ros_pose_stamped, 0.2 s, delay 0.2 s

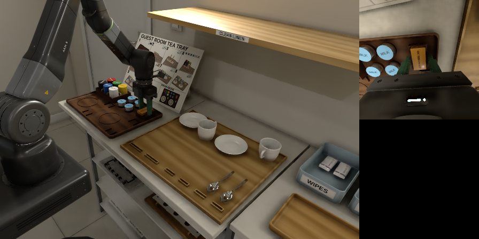R 552 42 896, 0 0 -100, -9 -100 0, 45. Base. Camera -119 -700 1459, 66 54 -52, 65 -76 4
pose: {position: {x: 0.5521, y: 0.0416, z: 0.8960}, orientation: {x: 0.999, y: -0.046, z: 0.000, w: 0.001}}
gripper: {position: 0.0452}
base: {forward: 0.0000, left: 0.0000, turn_left: 0.000}

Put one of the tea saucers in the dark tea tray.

pose: {position: {x: 0.5697, y: 0.0016, z: 0.9240}, orientation: {x: 0.998, y: -0.014, z: -0.016, w: -0.059}}
gripper: {position: 0.0422}
base: {forward: 0.0001, left: -0.0001, turn_left: 0.000}
